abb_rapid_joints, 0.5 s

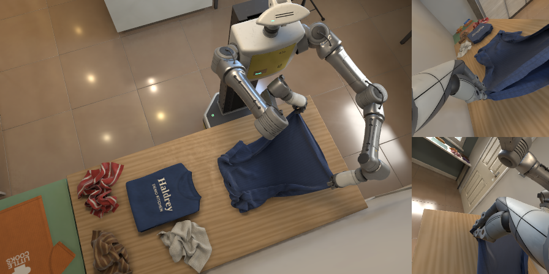R joints 107 17 -122 144 4 -70 127, 317 124 991, 10 14 -98, 56 81 18, 0, tips 17 40 135, 27 53 135, 7 56 137, -11 51 131. L joints 71 38 -55 67 106 -76 -58, 737 125 992, 0 0 -100, 9 100 0, 0, tips 17 -42 136, 24 -56 136, 6 -58 136, -11 -51 131. Torso joints 769. Base. Camera 801 -561 2459, -31 11 -94, 33 95 0
T_ROB_R: MoveAbsJ [106.9,17.0,-122.3,144.2,4.3,-70.0,127.4], vmax, fine, tool0;
T_ROB_R: g_MoveTo 0.0;
T_ROB_R: Set_thumb [16.7,39.8,135.5];
T_ROB_R: Set_index [26.8,53.3,135.5];
T_ROB_R: Set_middle [7.1,56.0,137.3];
T_ROB_R: Set_ring [-11.2,51.5,131.5];
T_ROB_L: MoveAbsJ [70.6,37.8,-54.6,66.9,105.7,-75.6,-58.4], vmax, fine, tool0;
T_ROB_L: g_MoveTo 0.0;
T_ROB_L: Set_thumb [16.9,-41.5,136.1];
T_ROB_L: Set_index [23.9,-56.3,136.3];
T_ROB_L: Set_middle [6.2,-58.3,136.4];
T_ROB_L: Set_ring [-11.3,-51.2,130.9];
Set_torso [769.4];
Set_base [0.0,0.0,0.0];

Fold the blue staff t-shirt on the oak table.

T_ROB_R: MoveAbsJ [105.9,14.8,-121.7,141.0,4.5,-68.2,126.4], vmax, fine, tool0;
T_ROB_R: Set_thumb [19.5,66.1,125.2];
T_ROB_R: Set_index [21.6,39.8,129.7];
T_ROB_R: Set_middle [5.9,45.7,132.5];
T_ROB_R: Set_ring [-11.2,51.3,131.4];
T_ROB_L: MoveAbsJ [69.0,38.8,-54.2,66.6,105.4,-75.1,-59.5], vmax, fine, tool0;
T_ROB_L: Set_thumb [20.6,-69.6,125.0];
T_ROB_L: Set_index [21.4,-40.8,130.2];
T_ROB_L: Set_middle [5.8,-49.0,131.9];
Set_base [0.1,0.1,0.0];
